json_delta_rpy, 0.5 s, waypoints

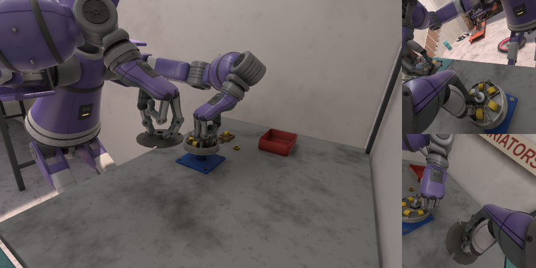R 561 -135 160, 0 0 -100, 94 34 0, 20, tips 15 28 124, 24 64 125, 6 64 125, -10 44 55. L 566 41 76, 0 0 -100, 49 87 0, 3, tips 15 -33 125, 16 -59 126, 6 -44 74, -10 -40 66. Base. Camera 863 -443 327, -51 78 -37, 83 56 4

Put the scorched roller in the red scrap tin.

{"right": {"position": {"x": 0.1, "y": 0.1, "z": 0.7}, "grip": 0.06, "thumb": {"thumb_x": 2.0, "thumb_y": 20.5, "thumb_z": -6.5}, "index": {"index_x": -1.9, "index_y": -11.3, "index_z": -3.6}, "middle": {"middle_x": -0.3, "middle_y": -9.3, "middle_z": -3.6}, "ring": {"ring_x": 0.0, "ring_y": 0.1, "ring_z": 0.0}}, "left": {"position": {"x": 1.0, "y": 1.0, "z": 23.5}, "rotation": {"roll": 0.1, "pitch": 0.0, "yaw": 0.3}, "grip": 0.00, "thumb": {"thumb_x": 0.8, "thumb_y": -13.5, "thumb_z": -4.4}, "index": {"index_x": 1.9, "index_y": 13.6, "index_z": -4.8}, "middle": {"middle_x": 0.0, "middle_y": -0.1, "middle_z": -5.1}, "ring": {"ring_x": 0.0, "ring_y": -0.1, "ring_z": -5.9}}, "base": {"forward": 0.1, "left": 0.0, "turn_left": 0.0}}
